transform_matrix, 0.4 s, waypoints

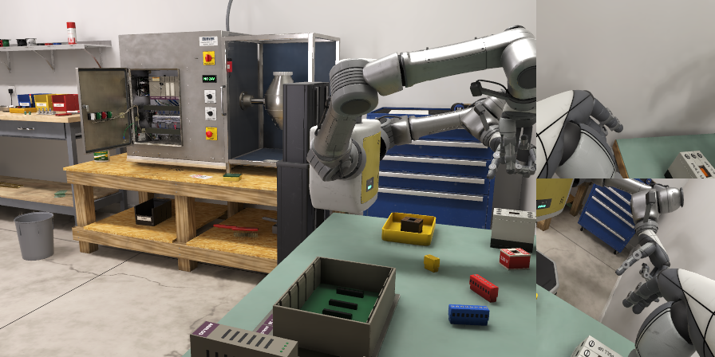R 531 -418 1013, 0 0 -100, 0 100 0, 99, tips 9 -6 134, 26 108 136, 7 109 136, -11 44 71. L 553 -232 951, 0 -79 -62, -100 -1 0, 68, tips 9 7 134, 16 -109 135, 7 -47 80, -11 -43 71. Base. Camera 536 -1584 1218, -44 87 -22, 89 45 -1
right matrix: -1.000 0.003 -0.002 0.531 0.003 1.000 -0.003 -0.418 0.002 -0.003 -1.000 1.013; gripper: 0.099; thumb: 0.009 -0.006 0.134; index: 0.026 0.108 0.136; middle: 0.007 0.109 0.136; ring: -0.011 0.044 0.071
left matrix: 0.006 -1.000 0.005 0.553 -0.619 -0.007 -0.786 -0.232 0.786 0.002 -0.619 0.951; gripper: 0.068; thumb: 0.009 0.007 0.134; index: 0.016 -0.109 0.135; middle: 0.007 -0.047 0.080; ring: -0.011 -0.043 0.071
base: 0.000 0.000 0.000

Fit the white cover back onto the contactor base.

done
